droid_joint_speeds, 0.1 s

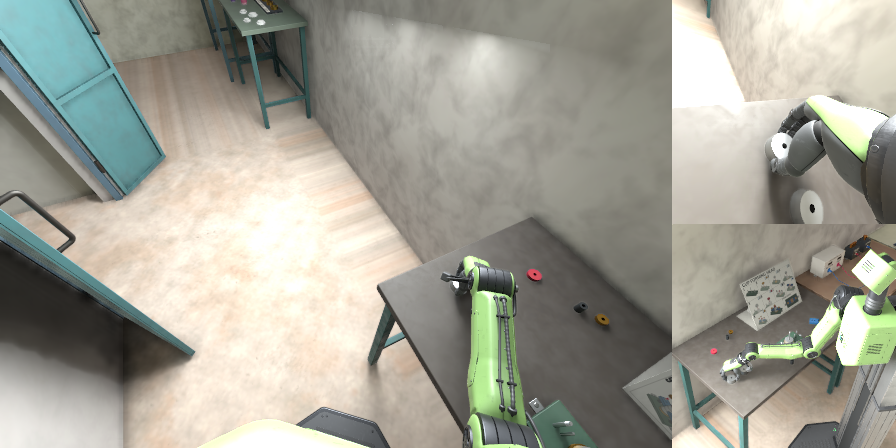R joints 14 7 80 -57 11, 568 -224 19, 0 0 -100, 98 -19 0, 38, tips 15 19 124, 24 72 125, 6 73 125, -10 40 59. Torso joints 803. Base. Camera 123 18 752, 60 15 -78, 25 -97 0

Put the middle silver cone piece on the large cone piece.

[0.00, 0.02, 0.37, -0.37, 0.01, 0.75, 0.000, 0.000, 0.000, 0.000, 0.000, 0.000, 0.000, 0.000, 0.000, 0.000, 0.000, 0.000, 0.000, 0.000, 0.000, 0.00]
